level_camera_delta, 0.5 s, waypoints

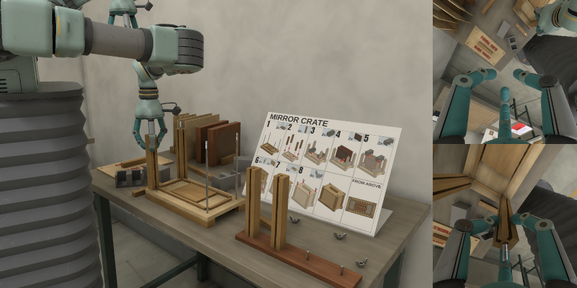R -208 279 1015, -1 100 -2, -69 -2 -72, 23, tips 0 -18 144, 18 10 146, -18 10 146. L -312 -41 1192, 0 100 0, 44 0 -90, 34, tips 0 25 147, 22 -13 147, -22 -12 147. Base. Camera 1261, 0 26 97, 100 1 0

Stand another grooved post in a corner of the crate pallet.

R500491500500500500508t500495500i505503501m496503501 L500500500500500500501t500500500i500501500m500499500 B500500500
